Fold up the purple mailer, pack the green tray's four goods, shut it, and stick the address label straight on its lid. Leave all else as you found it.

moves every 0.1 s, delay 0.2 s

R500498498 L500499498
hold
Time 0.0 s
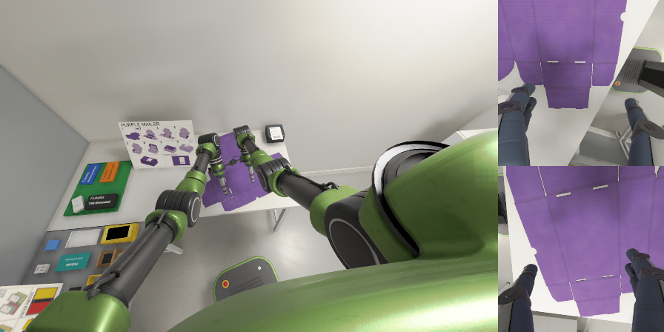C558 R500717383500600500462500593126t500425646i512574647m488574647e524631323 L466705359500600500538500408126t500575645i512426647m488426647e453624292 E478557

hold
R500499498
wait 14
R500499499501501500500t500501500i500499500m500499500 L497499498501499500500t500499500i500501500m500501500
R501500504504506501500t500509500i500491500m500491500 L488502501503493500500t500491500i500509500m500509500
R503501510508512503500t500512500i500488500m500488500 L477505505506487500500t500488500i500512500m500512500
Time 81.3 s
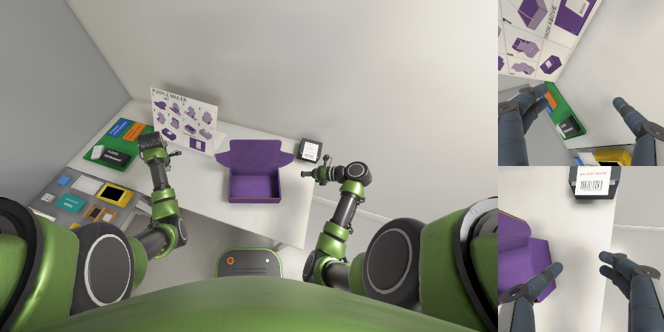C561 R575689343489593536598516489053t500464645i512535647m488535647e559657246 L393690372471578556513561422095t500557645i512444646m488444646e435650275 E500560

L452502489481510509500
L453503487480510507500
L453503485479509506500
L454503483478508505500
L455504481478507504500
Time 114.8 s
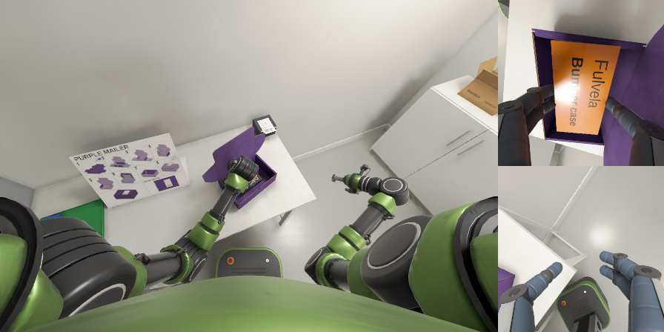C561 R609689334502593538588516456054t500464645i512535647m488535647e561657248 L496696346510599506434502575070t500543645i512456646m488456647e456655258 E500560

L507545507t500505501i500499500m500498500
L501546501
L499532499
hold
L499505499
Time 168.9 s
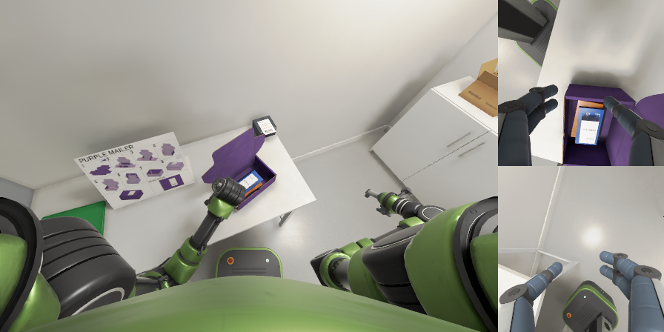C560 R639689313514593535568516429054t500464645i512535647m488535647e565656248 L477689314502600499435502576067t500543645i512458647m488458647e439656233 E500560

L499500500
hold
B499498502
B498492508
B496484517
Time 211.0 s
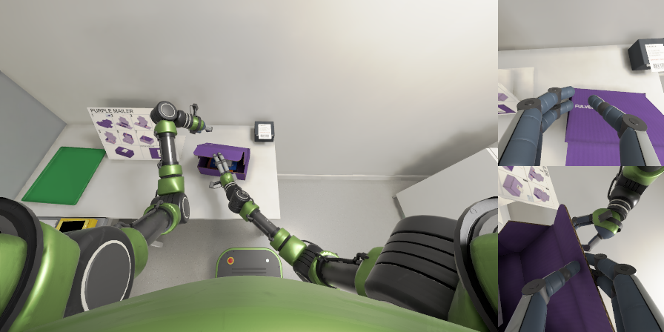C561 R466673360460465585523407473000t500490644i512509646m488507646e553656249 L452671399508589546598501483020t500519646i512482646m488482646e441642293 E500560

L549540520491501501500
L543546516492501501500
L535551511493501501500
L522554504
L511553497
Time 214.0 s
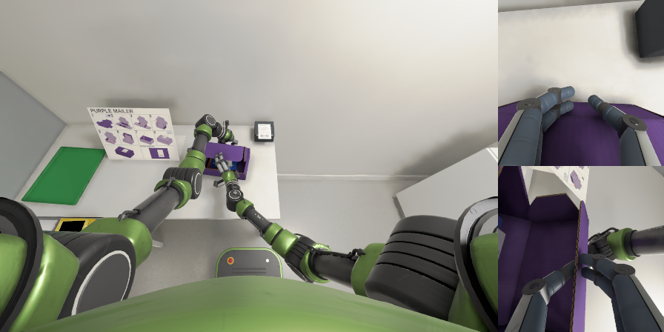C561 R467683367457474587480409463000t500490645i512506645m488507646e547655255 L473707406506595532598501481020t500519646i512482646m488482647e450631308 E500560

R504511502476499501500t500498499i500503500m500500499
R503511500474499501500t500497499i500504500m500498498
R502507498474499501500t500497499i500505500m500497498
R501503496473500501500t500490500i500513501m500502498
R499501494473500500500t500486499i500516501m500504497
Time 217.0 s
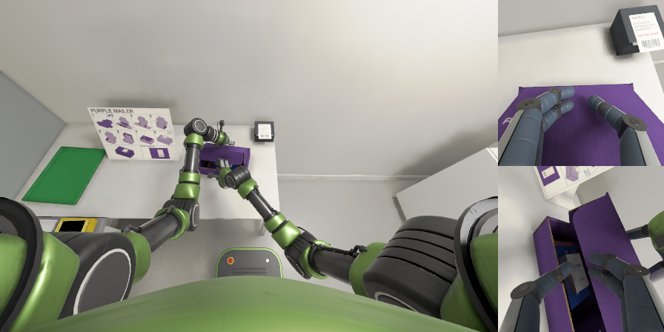C560 R464694361459541582536425555017t500483643i512518645m488516644e548655257 L471689391514587547596500472020t500519646i512482646m488482647e447648283 E500560

R500512498503505520500t500503500i500496500m500498501 L499507491500500500500
R501506499t500504500i500496500m500499501 L500504493
Rt500494503i500504502m500509504 Lm500500499
Rm500513505
Rt500493503m500515505
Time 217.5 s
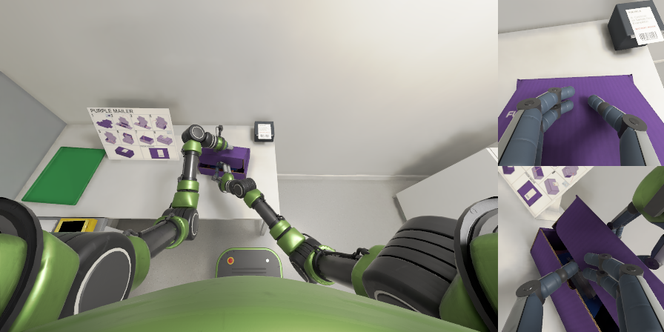C561 R464698360457527586559436549005t500488642i512512645m488508643e550656254 L470691388514586548596500472020t500519646i512482646m488482647e447650279 E500560

R500500499500500500500m500513504
Rm500511503
Rm500510502
Lm500501500
hold
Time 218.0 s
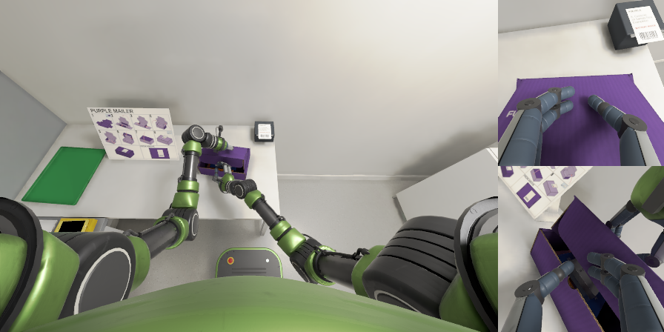C561 R464699360457526586560437549020t500481646i512518647m488519647e551656254 L471691387514586548596500471020t500519646i512482646m488482646e447650279 E500560

hold
R500503498498502506500m500505501 L500504495
R500506496496504512500 L500508492
R500508494495504515500m500503501 L500511491m500501501
R499507492495504513500 L500511491
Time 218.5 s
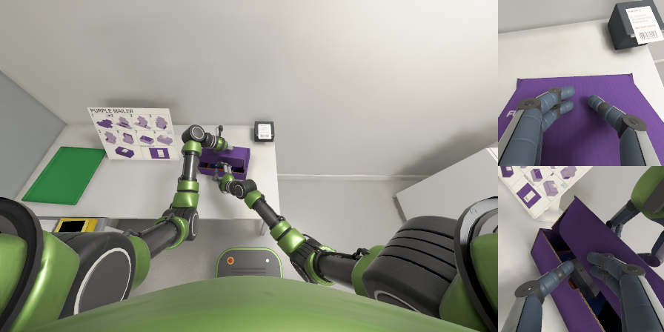C561 R464699360457526586563439549021t500481646i512518647m488521647e551656253 L471691387514586548596500471020t500519646i512482646m488482646e447650278 E500560

R499506491495502508500m500502501 L500511491
R500504487496501503500 L500512492
R508500474497500500500m500502501 L500514492
R517493464499500498500 L500515492m500502499
R524476475504501494500m500501500 L500515493
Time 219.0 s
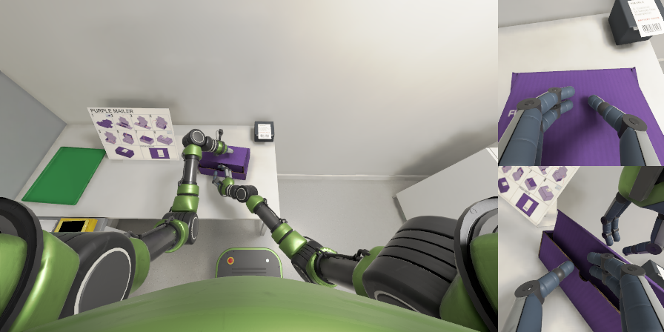C561 R464702355457527586572452550021t500481646i512518647m488520647e553656250 L470696384514586548596501471020t500519646i512482646m488481647e447651276 E500560

R526458496510502490500m500497499 L500514494m500502499
R528447517514502486500 L500514496
R530445527515503483500m500497499 L500513498
R534451533515503481500 L500510498
R537459536514503480500 L499503498
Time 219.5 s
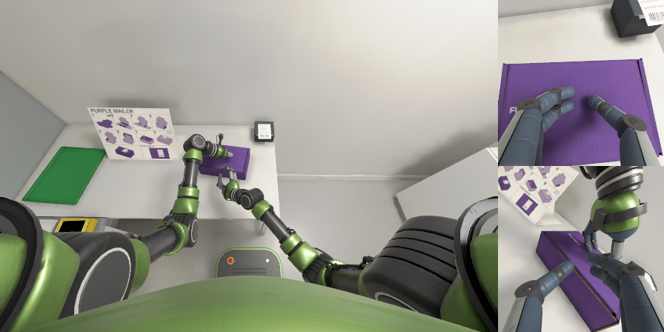C560 R475687354462522590565437542020t500481646i512518647m488519647e559657243 L470701383514586548596501471019t500519646i512482646m488483646e447651275 E500560

R541472540513502480500 L492488499m500499501
R544485543512502479500 L481473501m500498502
R546500546511501479500 L465465505
R546513546510501480500 L455468507
R545524546508501481500 L464480505
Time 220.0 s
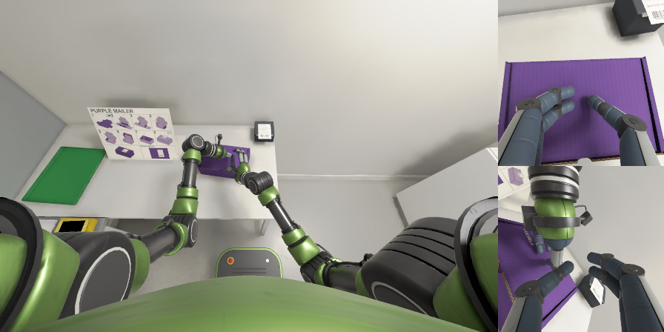C561 R492676371469514594543414527020t500481646i512518647m488518647e556657246 L464695383514587548596500471020t500519646i512482646m488482647e445651275 E500560

R543532545507501483500 L479491502
R542537543505501484500 L493497500m500500499
R541541541504500485500
R540543539503500485500
R540545538503500486500
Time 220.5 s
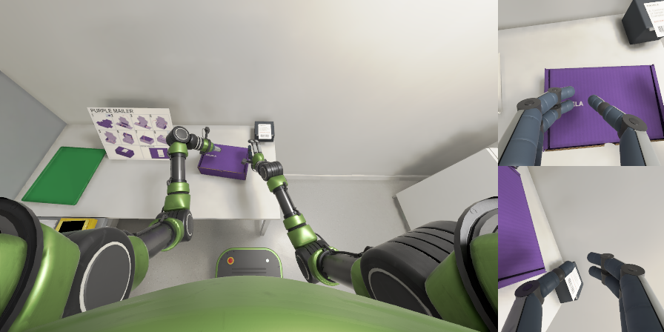C561 R510689390473511596520404517020t500481646i512518647m488518647e554656257 L455691385514587548596500471020t500519646i512482646m488482646e443650278 E500560

R539546537502500486500
R537545534501500487500
R526532523500500491500
hold
R505505502
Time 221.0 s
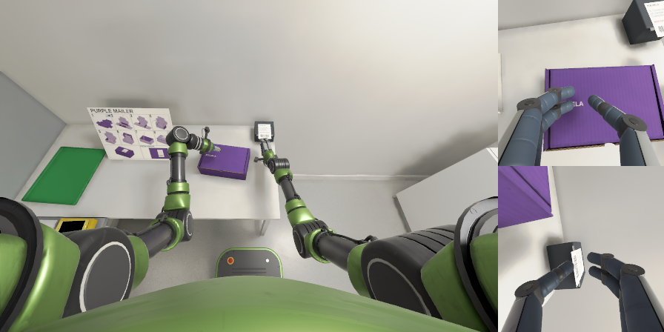C561 R525707405474513596502401514020t500481646i512518647m488518647e553651274 L455691385514587548596500472020t500519646i512482646m488482646e443650277 E500560

hold
hold
hold
hold
hold
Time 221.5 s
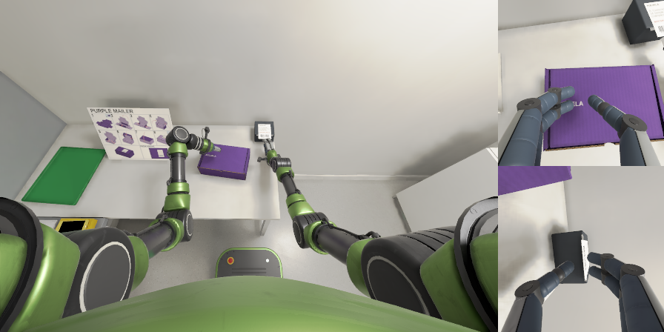C561 R526708406475514596500401514020t500481646i512518647m488518647e553651276 L455691385514587548596500472020t500519646i512482646m488482646e443650278 E500560

R499500500 L501499500
hold
hold
hold
R500498511501500500500
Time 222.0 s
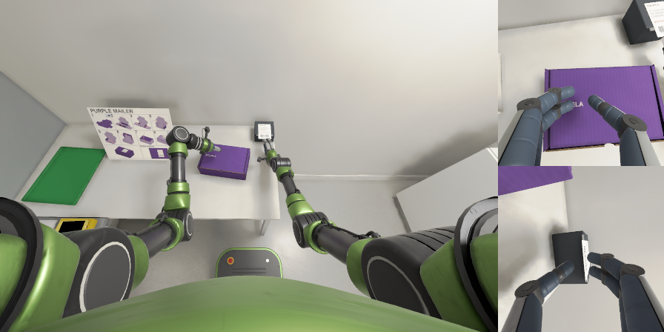C561 R526709406475514596500401514020t500481646i512518647m488518647e553651276 L455691385514587548596500472020t500519646i512482646m488482646e443650278 E500560

R500498521
R501497527
R501498523
R501498515
hold
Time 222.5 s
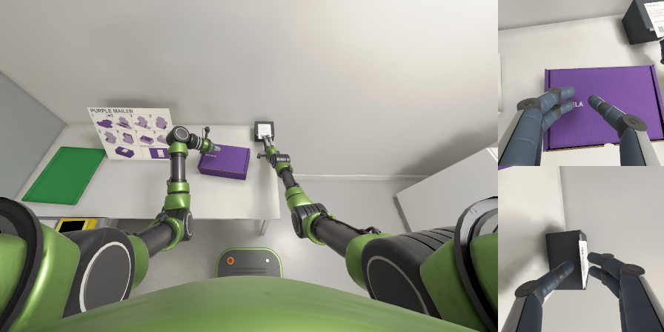C561 R526708414475513596500401513020t500481646i512518647m488518647e552647285 L455691385514587548596500472020t500519646i512482646m488482646e443650278 E500560

hold
Rt500505500i500496500m500495500
Ri500495500
Rt500506500m500495500
Rt500506500i500495500m500495500
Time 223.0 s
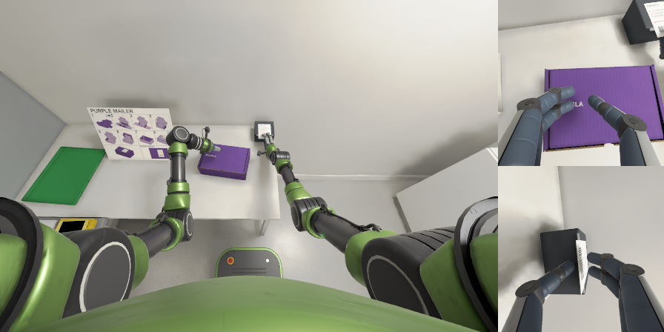C561 R526708416475513596500401514014t500484646i512515647m488515647e551646287 L455691385514587548596500472020t500519646i512482646m488482646e443650278 E500560

R500499499t500505500i500495500m500495500
Rt500506500i500495500m500495500
Rt500506500i500495500m500494500
Ri500495500m500494500
Rt500502499i500498499m500498499
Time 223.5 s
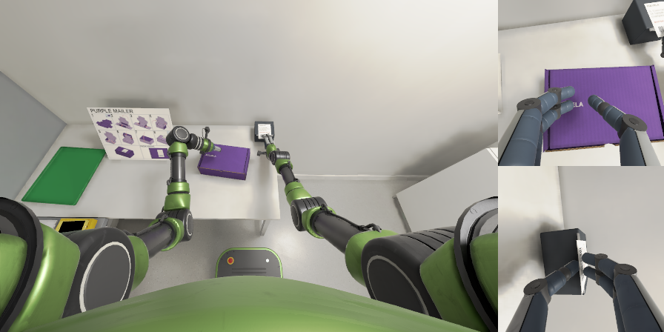C561 R526708416475513596500401514000t500492646i512508647m488508647e551646287 L455691385514587548596500472020t500519646i512482646m488482646e443650277 E500560

Rt500506496i500496497m500495497
Rt500511493i500493496m500492495
Rt500512493i500491496m500491495
Rt500511495m500491496
hold
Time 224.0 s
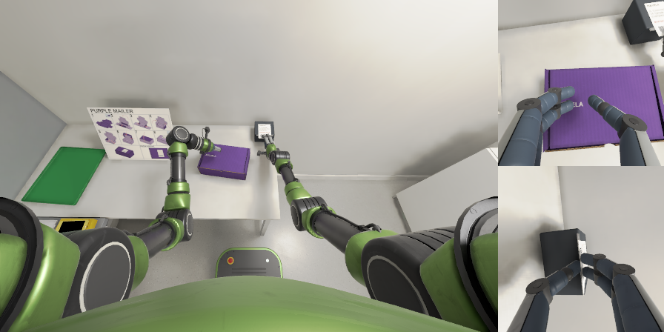C561 R526708416475513596500401514000t500494644i512507646m488507646e551646287 L455691385514587548596500472020t500519646i512482646m488482646e443650277 E500560

hold
R500492498 L505499503494501496500
R500484498 L510500507487501491500
R500473498 L513500509482501488500
R500466498 L514500508480501487500
R500458499 L514500505480502487500
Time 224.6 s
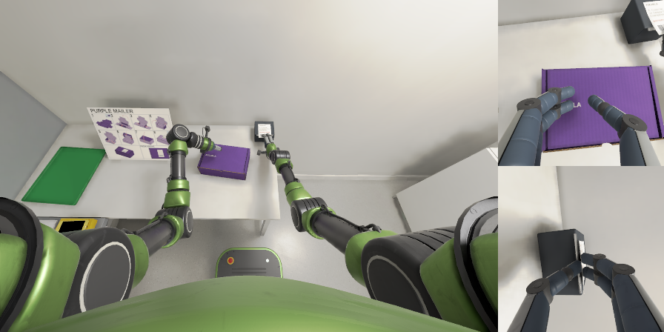C561 R526704416475513596500401514000t500495645i512507646m488507646e552647285 L458691386521590538595490471020t500519646i512482646m488482646e441647285 E500560

R498459496 L514500503480501487500
R482469485499500500500 L514500501480501487500
R464483470497501500500 L513500500480501487500
R451492458496502499500 L513501498480501487500
R448497451496503499500 L512501497481501487500
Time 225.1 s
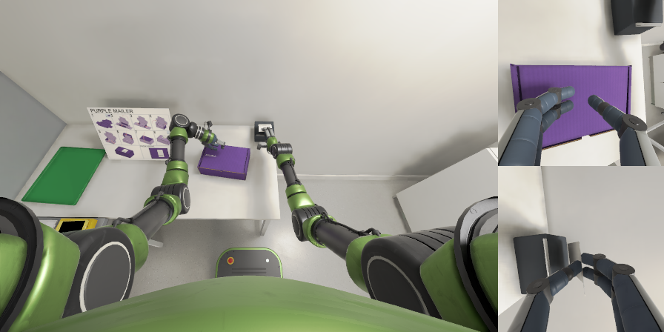C561 R521691412475515596500401516000t500495645i512507646m488507646e551650277 L464692388539591510590464477020t500519646i512482646m488482646e439636301 E500560

R450498446496504499500 L508500496486500491500
R454499442497505500500
R460499439499506500500 L502498498
R465499436501507500500
R471499433503508500500
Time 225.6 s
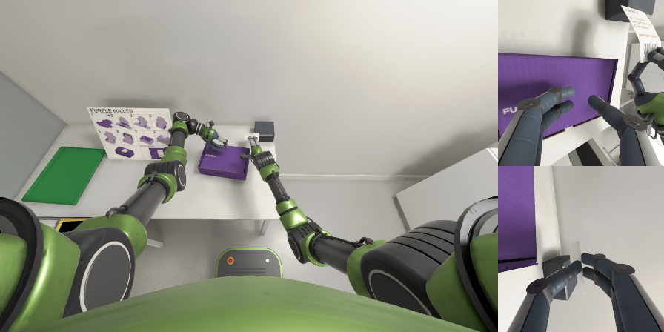C561 R502690392480521596500402521000t500495645i512507646m488507646e549654262 L468692387550586494585450484020t500519646i512482646m488482646e437627311 E500560

R476499435504508501500
R486499453504506501500
R493499475
hold
hold
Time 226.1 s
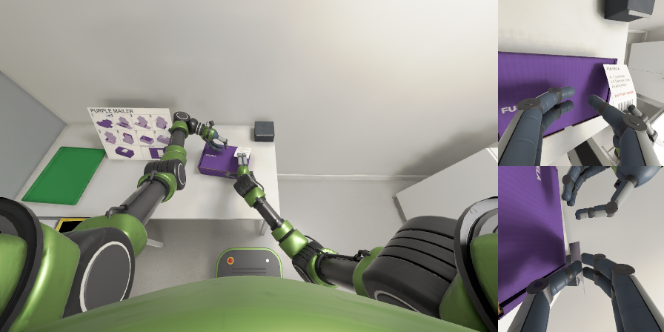C561 R492690368490517598502402517000t500495645i512507646m488507646e553656250 L468692387550586494585450484020t500519646i512482646m488482646e437627312 E500560

hold
hold
R501499498
hold
L501498497
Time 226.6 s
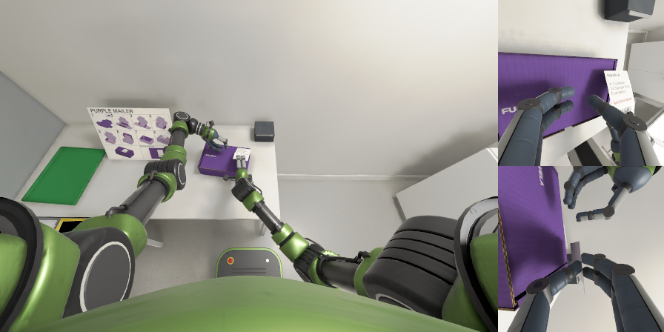C561 R492690367491516598503401517000t500495645i512507646m488507646e553656249 L468692387550587494585450484020t500519646i512482646m488482646e437627311 E500560

hold
L501499497
hold
hold
hold
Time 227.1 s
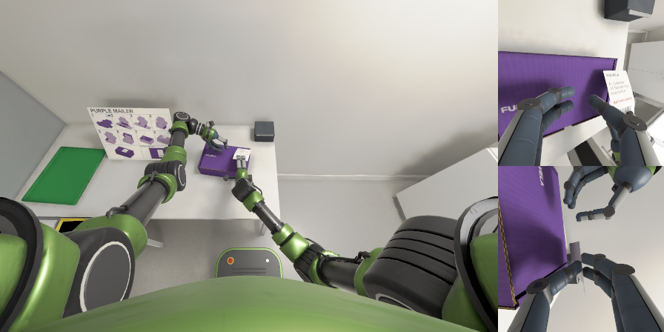C561 R492690367491516598503401517000t500495645i512507646m488507646e553656249 L468692387550587494585450484020t500519646i512482646m488482646e437628311 E500560

B500503500
B502514502
Rt500509495i500490495m500491496 B505528504
B507537506
B507537506
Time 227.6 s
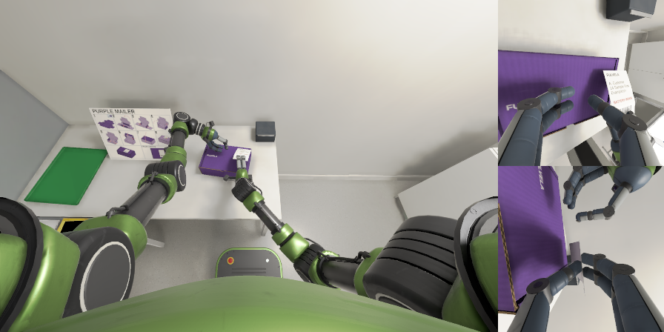C560 R490690367490516598503401516000t500495644i512507646m488507646e550656250 L466692387549587494586451484020t500519646i512482646m488482646e434628311 E500560

B505529504
hold
hold
hold
hold
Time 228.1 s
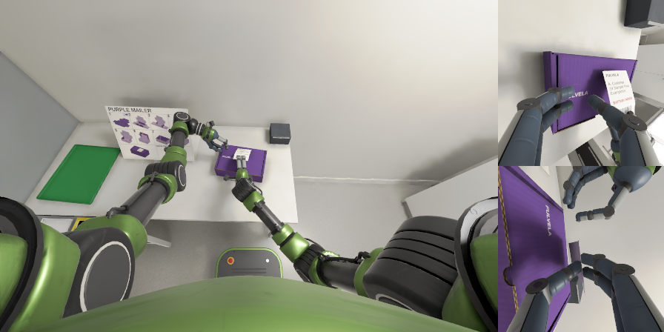C561 R494690367491516598503401517000t500494644i512507645m488507646e556656248 L470692386550586494585450484020t500519646i512482646m488482646e440628310 E500560

hold
hold
hold
hold
hold
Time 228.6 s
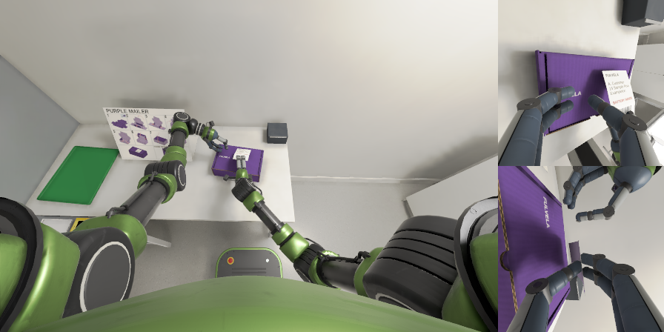C561 R492690367491516598502401517000t500494644i512507645m488507646e554656249 L468692387550586494585450484020t500519646i512482646m488482646e438627311 E500560

hold
hold
hold
L499499499
R499501500499500500500
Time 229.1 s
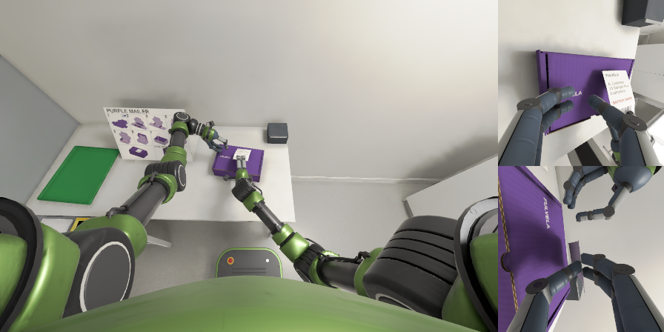C561 R492690367491516598503401517000t500494644i512507645m488507646e553656249 L468692387550587494585450484020t500519646i512482646m488482646e437628311 E500560

R500507502494500501500
R500514503488501502500 L505499498
R500517501483501503500 L521501497500500501500
R499516498481500504500 L540504497
R500513496480500504500 L554505496501500502500
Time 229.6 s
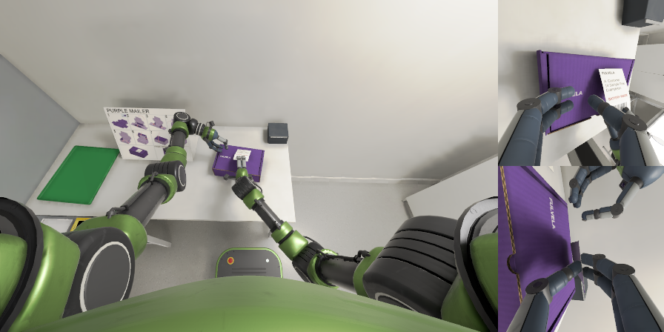C561 R492695368491529595505405530000t500494644i512507645m488507646e552656252 L471692386549587494585450484020t500519646i512482646m488482646e438628310 E500560

R500508497479500504500 L560506495501500502500
R500505498479500504500 L558508495501500502500
R500502499480500504500 L551511495
R500501499486500503500 L536517496500500501500
L521522498
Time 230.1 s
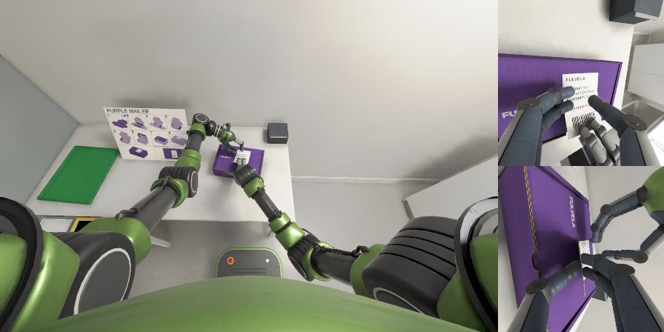C561 R491699367489553584510416554000t500494644i512507645m488507646e548655258 L492696385547588494587453484020t500519646i512482646m488482646e448631308 E500560

L509521499
Rt500507498i500493498m500493497 L503515499
Rt500502499i500498499m500498499 L501509497i500498501m500499501
Rt500499500i500501500m500501500 Li500495502m500496502
Rt500498499i500502499m500503500 Li500493503m500494503
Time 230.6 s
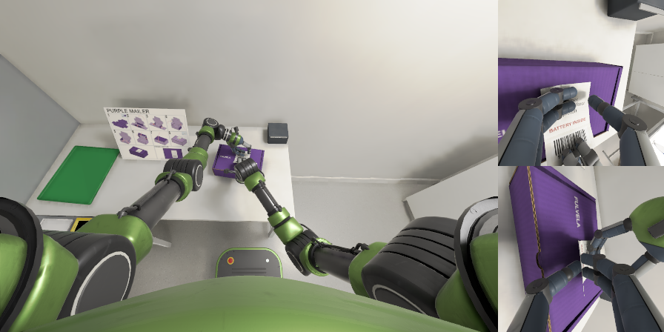C560 R491699367488558581511420559000t500494645i512507646m488507646e547655260 L497702386547588494587453484015t500519646i512488644m488487644e451626313 E500560

Rt500497500i500503500m500504500 Li500491503m500492504
Rt500496500i500505500m500505500 Li500490504m500491504
Rt500492501i500506501m500506501 L502506496i500489504m500490505
Rt500491501i500505501 Li500488504m500489505
Rt500491501m500503500 Li500487504m500488505
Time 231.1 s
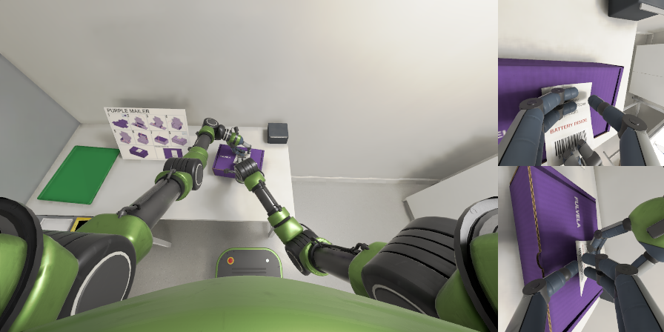C560 R491699367488558581511420559006t500489645i512512646m488512646e547655261 L497702386546588494587453484015t500519646i512487645m488487644e451626314 E500560

Rt500493501i500502501 Li500486504m500487505
R501499500500500501500t500492500i500505500m500504500 Li500485505m500486505
R502498500501500507500t500489499i500509500m500508500 Li500484505m500485505
R503497501502500515500t500490499 Li500483505m500485505
R504496500503499521500 Li500483504m500484505
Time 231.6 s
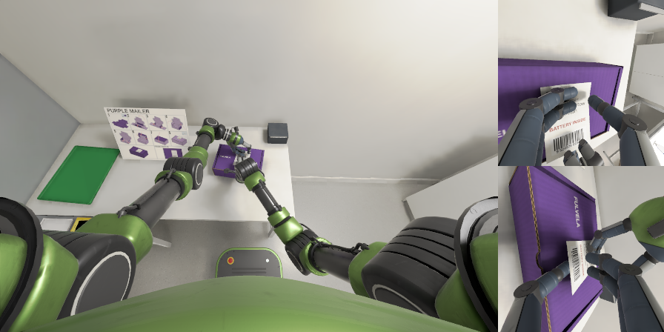C560 R491699368487557581512420559024t500476646i512518646m488518647e548655261 L497702387546588494587453484016t500519646i512486645m488486645e451626314 E500560

R505496498504499523500 Li500482504m500483505
R504496496504500522500t500499500 Li500481504m500483505
R503498494503500519500 Li500481504m500482505
R501499491502500513500t500501500 Li500480504
R500499490t500502500 Lm500482505
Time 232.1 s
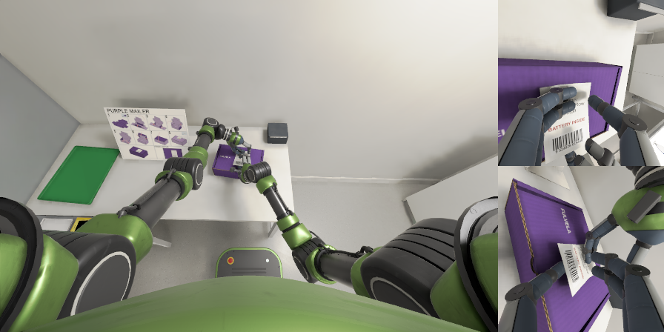C560 R492697368471547584535424555035t500471645i512523647m488523647e553656254 L497701387546588494587453484017t500519646i512485646m488485646e451626314 E500560

R499499490t500502500 Li500479505m500481505
Rt500502500
Rt500502499 Li500478505m500480505
Lm500479505
Rt500501499 Li500477505
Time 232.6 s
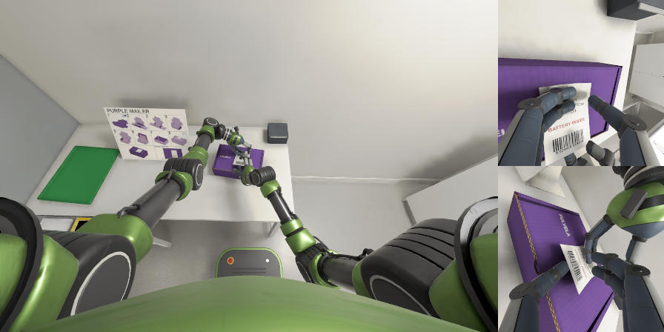C560 R492697366469544584540425553031t500475646i512523647m488523647e554656251 L497701386546588494587453484017t500519646i512485646m488484646e451626314 E500560

Rt500501499 Lm500479505
R500500500498500497500 L499509496i500477504m500479505
R499500504494499491500 Li500477504m500479505
R497500506491499485500 Li500477504m500479505
R497498507489498481500t500500501
